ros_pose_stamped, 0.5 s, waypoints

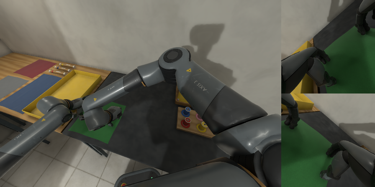R 446 75 0, 0 0 -100, 87 -49 0, 58, tips 17 9 124, 27 82 124, 6 84 124, -13 40 67. L 534 239 1, 1 0 -100, -87 49 -1, 58, tips 17 -9 124, 27 -82 125, 6 -84 125, -13 -40 67. Base. Head -12 48. Camera 126 -17 553, 65 -14 -74, -21 -98 0
right_pose: {position: {x: 0.4456, y: 0.0748, z: 0.0003}, orientation: {x: 0.863, y: 0.505, z: 0.001, w: 0.001}}
right_gripper: {position: 0.0575}
right_thumb: {thumb_x: 0.0167, thumb_y: 0.0092, thumb_z: 0.1236}
right_index: {index_x: 0.0267, index_y: 0.0819, index_z: 0.1245}
right_middle: {middle_x: 0.0056, middle_y: 0.0845, middle_z: 0.1243}
right_ring: {ring_x: -0.0131, ring_y: 0.0400, ring_z: 0.0666}
left_pose: {position: {x: 0.5345, y: 0.2393, z: 0.0006}, orientation: {x: -0.506, y: 0.862, z: -0.001, w: 0.003}}
left_gripper: {position: 0.0578}
left_thumb: {thumb_x: 0.0166, thumb_y: -0.0089, thumb_z: 0.1238}
left_index: {index_x: 0.0268, index_y: -0.0824, index_z: 0.1248}
left_middle: {middle_x: 0.0056, middle_y: -0.0838, middle_z: 0.1247}
left_ring: {ring_x: -0.0131, ring_y: -0.0405, ring_z: 0.0670}
base: {forward: 0.0000, left: 0.0000, turn_left: 0.000}
head: {pan: -0.208, tilt: 0.839}

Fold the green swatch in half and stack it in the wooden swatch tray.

right_pose: {position: {x: 0.4449, y: 0.0745, z: -0.0025}, orientation: {x: 0.863, y: 0.505, z: 0.000, w: 0.001}}
right_gripper: {position: 0.0173}
right_thumb: {thumb_x: 0.0180, thumb_y: 0.0374, thumb_z: 0.1190}
right_index: {index_x: 0.0249, index_y: 0.0626, index_z: 0.1222}
right_middle: {middle_x: 0.0056, middle_y: 0.0666, middle_z: 0.1214}
right_ring: {ring_x: -0.0131, ring_y: 0.0404, ring_z: 0.0641}
left_pose: {position: {x: 0.5339, y: 0.2398, z: -0.0037}, orientation: {x: -0.506, y: 0.862, z: 0.001, w: -0.001}}
left_gripper: {position: 0.0406}
left_thumb: {thumb_x: 0.0173, thumb_y: -0.0104, thumb_z: 0.1239}
left_index: {index_x: 0.0254, index_y: -0.0684, index_z: 0.1247}
left_middle: {middle_x: 0.0056, middle_y: -0.0667, middle_z: 0.1249}
left_ring: {ring_x: -0.0132, ring_y: -0.0404, ring_z: 0.0671}
head: {pan: -0.207, tilt: 0.839}
